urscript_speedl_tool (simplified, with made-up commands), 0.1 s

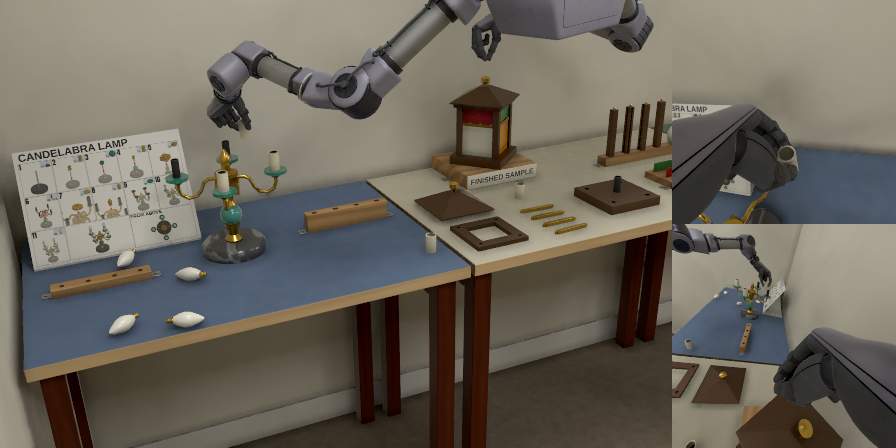R 403 455 2189, -5 94 -33, -100 -5 1, 0, tips 15 41 124, 21 52 125, 5 49 125, -12 41 60, -27 39 55. L -264 533 1884, 35 86 36, 73 -1 -69, 18, tips 16 -31 124, 22 -64 125, 5 -63 125, -12 -43 56, -28 -40 51. Base. Camera 831, -2 40 92, 100 5 0

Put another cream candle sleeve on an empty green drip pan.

right: speedl(in_tool([0.000, 0.000, 0.000, 0.00, 0.00, 0.00]), a=5)
right: rq_move(255)
right: set_thumb([0.000, 0.000, 0.000])
right: set_index([0.000, 0.000, 0.000])
right: set_middle([0.000, 0.000, 0.000])
right: set_ring([0.000, 0.000, 0.000])
right: set_little([0.000, 0.000, 0.000])
left: speedl(in_tool([-0.069, -0.151, -0.083, 0.17, 0.04, -0.18]), a=5)
left: rq_move(246)
left: set_thumb([-0.011, -0.003, 0.009])
left: set_index([0.000, 0.000, 0.000])
left: set_middle([0.000, 0.000, 0.000])
left: set_ring([0.000, 0.000, 0.000])
left: set_little([0.000, 0.000, 0.000])
set_base([0.000, 0.000, 0.00])
